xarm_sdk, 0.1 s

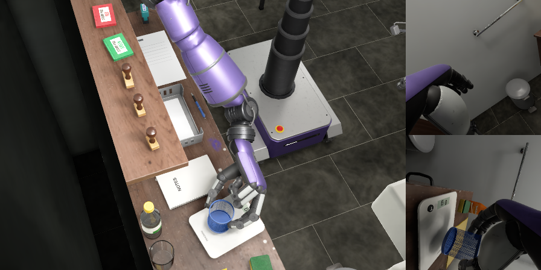R 846 -729 125, 39 -78 -50, 89 46 -3, 73, tips 27 30 218, 42 130 219, 11 129 219, -18 74 98, -39 73 89. L 789 -14 298, 0 0 -100, -100 0 0, 168, tips 26 19 216, 37 -182 218, 7 -183 219, -22 -184 213, -49 -181 180. Camera 1341 -1041 1506, -49 22 -85, 36 93 3
right.set_servo_cartesian([846.1, -728.7, 124.7, -177.1, 60.1, 119.9])
right.set_gripper_position(369)
right.move_thumb(26.6, 29.9, 217.5)
right.move_index(41.8, 129.7, 219.2)
right.move_middle(11.3, 128.6, 219.1)
right.move_ring(-17.6, 74.5, 98.4)
right.move_little(-38.8, 73.2, 89.2)
left.set_servo_cartesian([788.8, -14.5, 297.9, -179.9, 0.0, -89.9])
left.set_gripper_position(850)
left.move_thumb(26.4, 18.6, 216.2)
left.move_index(36.8, -182.5, 218.3)
left.move_middle(7.0, -183.1, 219.2)
left.move_ring(-21.9, -183.9, 212.8)
left.move_little(-49.0, -180.9, 180.0)

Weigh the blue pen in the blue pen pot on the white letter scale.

right.set_servo_cartesian([853.3, -725.2, 107.1, -180.2, 60.0, 119.5])
right.set_gripper_position(295)
right.move_thumb(26.6, 40.6, 216.2)
right.move_index(41.2, 123.4, 218.3)
right.move_middle(11.0, 123.2, 218.0)
right.move_ring(-18.0, 74.9, 98.3)
right.move_little(-37.8, 72.6, 89.3)
left.set_servo_cartesian([788.8, -14.5, 297.8, -180.0, 0.0, -89.9])
